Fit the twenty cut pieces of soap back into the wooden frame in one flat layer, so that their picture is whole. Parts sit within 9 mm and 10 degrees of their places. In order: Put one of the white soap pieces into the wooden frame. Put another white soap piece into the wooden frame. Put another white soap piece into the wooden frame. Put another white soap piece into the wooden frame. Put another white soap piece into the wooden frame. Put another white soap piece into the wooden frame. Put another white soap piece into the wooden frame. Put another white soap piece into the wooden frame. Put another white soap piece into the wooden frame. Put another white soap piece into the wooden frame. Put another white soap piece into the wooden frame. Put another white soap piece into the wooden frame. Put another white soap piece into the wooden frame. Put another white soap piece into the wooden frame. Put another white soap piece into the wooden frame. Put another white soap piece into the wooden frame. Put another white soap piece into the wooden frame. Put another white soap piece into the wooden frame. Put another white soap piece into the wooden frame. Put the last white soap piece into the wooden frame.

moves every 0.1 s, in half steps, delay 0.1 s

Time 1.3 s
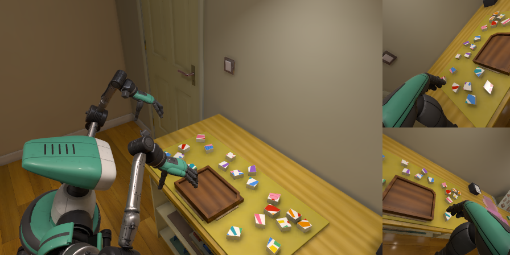C534 R484677428500600500597500523096t515488623i521606624m504606625r487607622l472604602e452667346 L448670530500600500403500476096t515512623i521394624m504394625r487393622l472396602e377684556

hold
R498494499 L498494499
R496484498e505496504 L496484498e506492500
R494472500501500498500e507488505 L494472498501500498500e508482501
R494460500e501474503 L494462500e502470501
R494454498e498464504 L494454500e501462498
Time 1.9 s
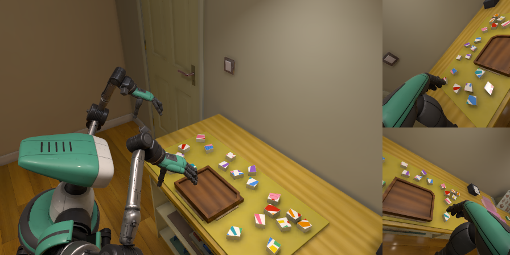C534 R484672428501600501597499523096t515488623i521606624m504606625r487607622l472604602e453666346 L447666530500600500403500476096t515512623i521394624m504394625r487393622l472396602e378682556

R498448499e496460505 L496448498e503454497
R500446500e493456506 L501446498500500500500e502452494
R500454500e492458503 L500452500e500456496
R500456500e490458502 L500454500e497458497
R500458500501500498500e489458500 L500460500e493458497
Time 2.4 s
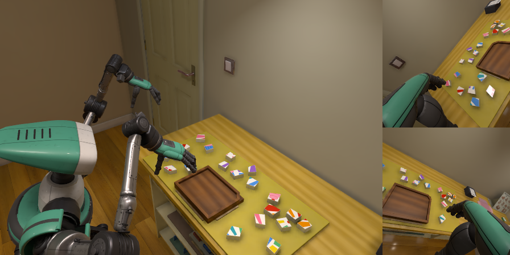C534 R483659428501600501597499523096t515488623i521606624m504606625r487607622l472604602e451655348 L446652529501600500403501476096t515512623i521394624m504394625r487393622l472396602e379670555

R500460500e489460500 L500460500e493460497
R501462498e491462501 L500462500e493462497
R501462498e490462502 L502462501e495462496
R500466500e493464501 L502464501e497466497
R502466501e492462503 L500464500e497466497
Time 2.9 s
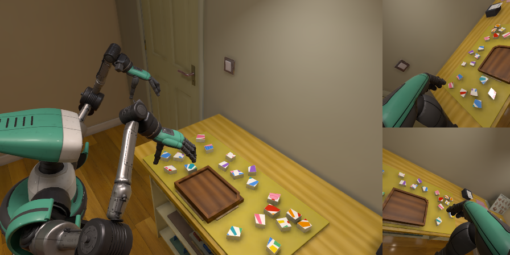C534 R483648428501600501597499523096t515488623i521606624m504606625r487607622l472604602e448644348 L446641530500600500403500476096t515512623i521394624m504394625r487393622l472396602e377658554

R502464501500500500500e490460502 L501464498e495464496
R500466500e492466503 L500466500e497468497
R500468500e494468504 L502466501e500470496
R502468501e495468502 L502468501e500470496
R502466501e495466502 L503466499e500468496
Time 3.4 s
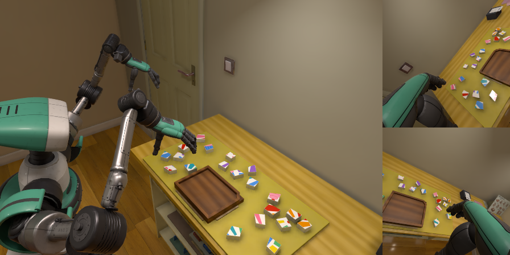C534 R483638428501600501597499523096t515488623i521606624m504606625r487607622l472604602e446634349 L447631530500600500403500476096t515512623i521394624m504394625r487393622l472396602e377649552

R500464500500500500500e493462501 L501464498e500466496
R501462498e492462503 L500460500e502464494
R503466499e494468504 L502466501e504470495
R502472501e498474504 L502472501e509476495
R502478501499500502500e497472501 L504476502499500502500e503476497
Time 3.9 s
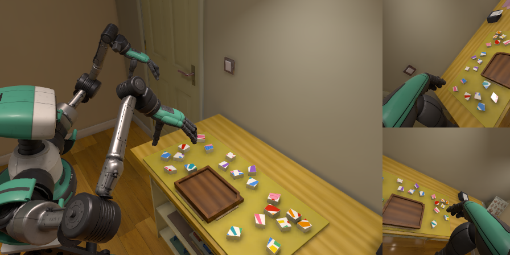C534 R484629428501600501597499523096t515488623i521606624m504606625r487607622l472604602e445625349 L447622530500600500403500476096t515512623i521394624m504394625r487393622l472396602e378640551

R502484501e498478499 L502484501e503484499
L502496501e507502499
R500500500
hold
hold
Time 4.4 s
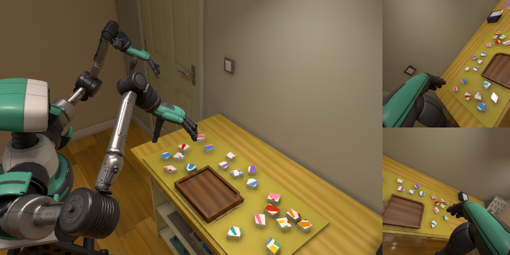C534 R484627428500600500597500523096t515488623i521606624m504606625r487607622l472604602e445621349 L448620530500600500403499476096t515512623i521394624m504394625r487393622l472396602e379638551

hold
R498496499
B503498501
B507495504
B513492507
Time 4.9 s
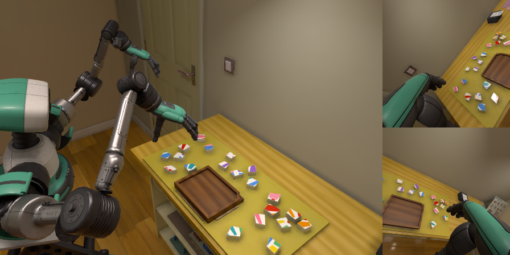C534 R485626428500600500597500523096t515488623i521606624m504606625r487607622l472604602e445621349 L448620530500600500403500476096t515512623i521394624m504394625r487393622l472396602e380637550

B519490509
B524487511
B528484513
B531481515
B534480516
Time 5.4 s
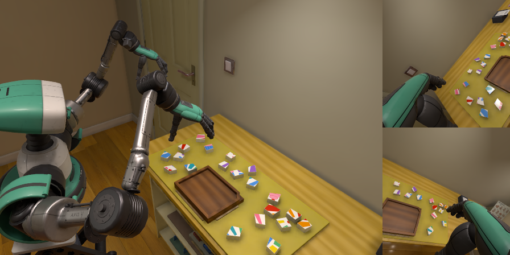C534 R499626430500600500596500527096t515488623i521606624m504606625r487607622l472604602e460621349 L457620530500600500404500472096t515512623i521394624m504394625r487393622l472396602e387637548

B537479518
B539478519
B540477519
B540477519
B540477519
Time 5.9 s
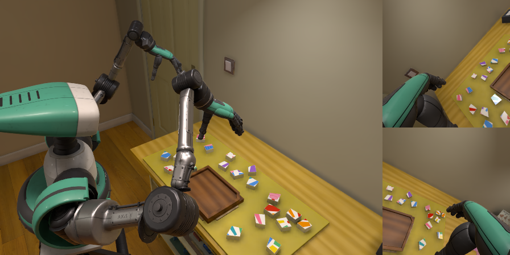C534 R521627433500600500594500534096t515488623i521606624m504606625r487607622l472604602e487621350 L473620530500600500406500465096t515512623i521394624m504394625r487393622l472396602e401637543

B538478518
B536479517
B533481516
B530483515
B526485513
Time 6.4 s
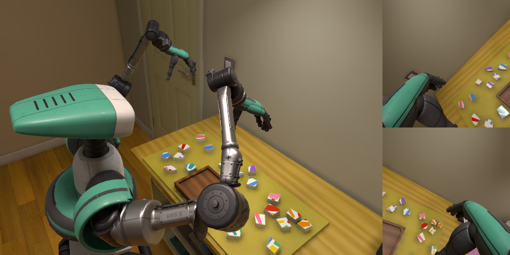C534 R543627437500600500592500540096t515488623i521606624m504606625r487607622l472604602e515621352 L489620530500600500409500459096t515512623i521394624m504394625r487393622l472396602e416637539

B521487510
B516490508
B511494505
B506497503
hold
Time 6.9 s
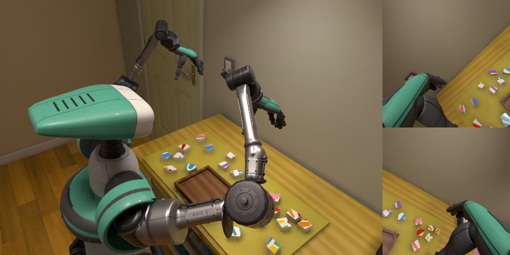C534 R553627440500600500590500543096t515488623i521606624m504606625r487607622l472604602e529621355 L496620531500600500410499456096t515512623i521394624m504394625r487393622l472396602e424637537

hold
hold
hold
hold
hold
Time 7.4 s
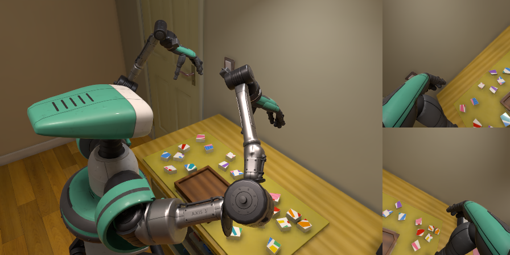C534 R552626440500600500590500543096t515488623i521606624m504606625r487607622l472604602e530621355 L495620532500600500410500456096t515512623i521394624m504394625r487393622l472396602e424637537

hold
hold
E500503
E500521
E501552
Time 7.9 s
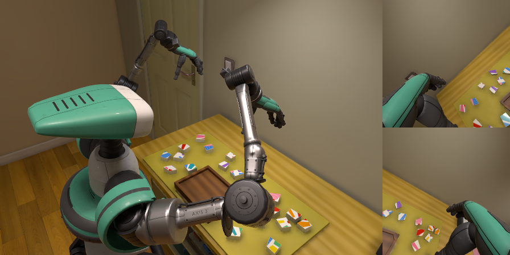C534 R552626440500600500590500543096t515488623i521606624m504606625r487607622l472604602e530621355 L495620532500600500410500456096t515512623i521394624m504394625r487393622l472396602e424637537

E502584
E502604
E502604
E502584
hold
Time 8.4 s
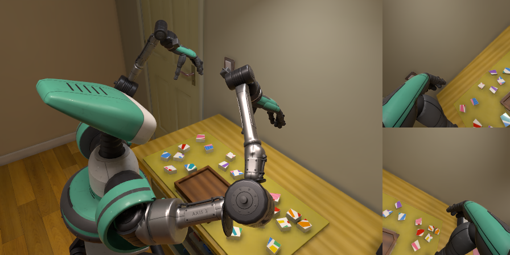C534 R552626440500600500590500543096t515488623i521606624m504606625r487607622l472604602e530621355 L495620532500600500410500456096t515512623i521394624m504394625r487393622l472396602e424637537

hold
hold
hold
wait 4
Lr500504501
Li501500500m501500500r500524499l501512505
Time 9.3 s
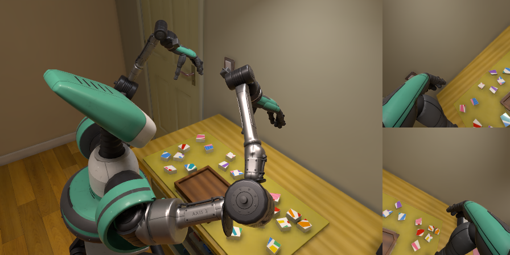C534 R552626440500600500590500543096t515488623i521606624m504606625r487607622l472604602e530621355 L495620532500600500410500456096t515512623i521394624m504394625r487393622l472396602e424637537

Li502500500m502500500r501558481l505543504
Lr502560455l507563481
Li502500500r502539450l505551457
Ll503524457
Lr501501488l501503476
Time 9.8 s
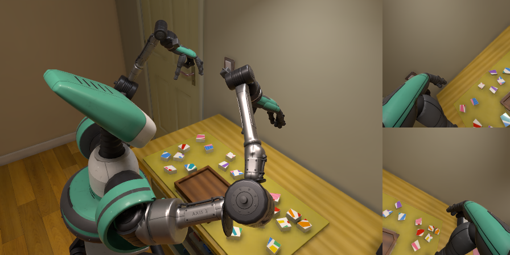C534 R552626440500600500590500543096t515488623i521606624m504606625r487607622l472604602e530621355 L495620532500600500410500456096t515512623i523395624m506394625r489460576l478462576e424637537

Ll500499491
Lr501500498
Rr500497501 Lr500500498l500499497
Ri501500500m501500500r500476499l501488505 Lr500500496
Ri502500500m502500500r501442481l505457504
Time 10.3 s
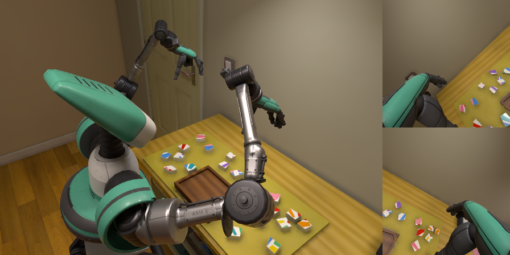C534 R552626440500600500590500543096t515488623i521606624m504606625r487605622l472604602e530621355 L495620532500600500410500456096t515512623i524395624m506394625r490460569l478461560e424637537

Rr502439455l507437481
Ri502500500r502461450l505449456
Rl503476457
Rr501499488
Rl500501491
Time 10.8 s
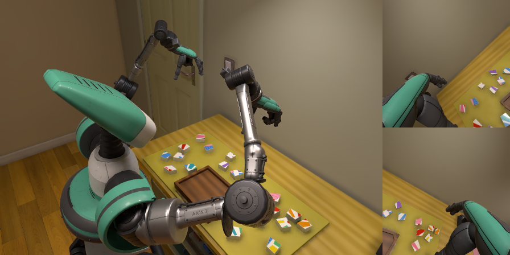C534 R552626440500600500590500543096t515488623i524605624m506606625r489540571l478538566e530621355 L495620532500600500410500456096t515512623i524395624m506394625r490460566l478461560e424637537

Rr501500498l500501497
R499500502r500500498l500501497
R498504506503498502500r500501496
R496506512506498505500
R494508518509498504500r500500498e500500497
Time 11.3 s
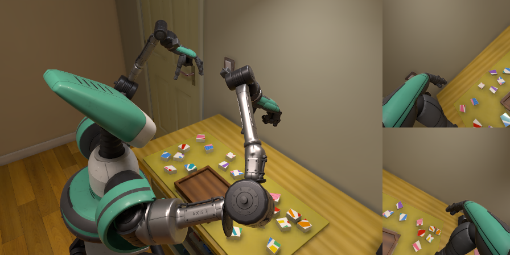C534 R552627441499600502590500544096t515488623i524605624m506606625r490540567l478539560e530621355 L495620532500600500410500456096t515512623i524395624m506394625r490460566l478461560e424637537

R493512527511496505500e500500497
R489514532516496509500e501504496
R486518537519496511500e501504496
R483520540519494514500e500504493
R481518543523494516500e502506497
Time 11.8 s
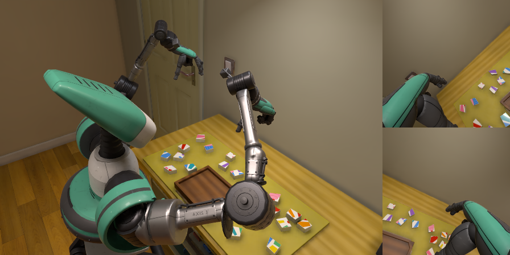C534 R549631450490598515588501547096t515488623i524605624m506606625r490540566l478539560e530622354 L495620532500600500410500456096t515512623i524395624m506394625r490460566l478461560e424637537

R476518547526496522500e502508494
R471520550528496526500e502508494
R468518551532498528500e503512492
R467514552534498532500e503512492
R465510551536500536500e501508491
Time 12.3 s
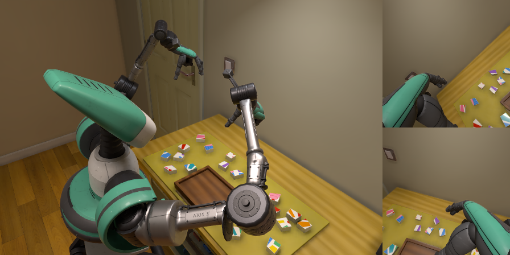C534 R540636464468587538585509552096t515488623i524605624m506606625r490540566l478539560e531624353 L495620532500600500410500456096t515512623i524395624m506394625r490460566l478461560e424637537

R464504550537502541500e501510488
R466500547537504547500e503514490
R471496543540508551500e503514490
R478488541540512557500e503514490
R485484534542514561500e503516490
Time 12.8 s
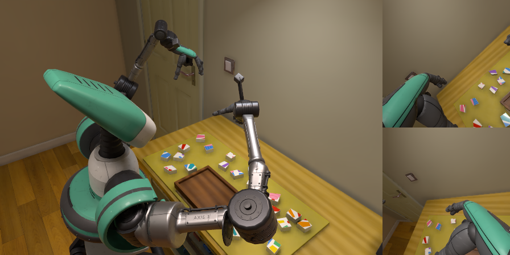C534 R531635477443554562581524554096t515488623i524605624m506606625r490540566l478539560e531627351 L495619532500600500410500456096t515512623i524395624m506394625r490460566l478461560e424637537

R498480526543516563500e501514488
R513478519543518566500e501514488
R522470514543520566500e501514491
R524456508545520560500e499502494
R526438504550520551500
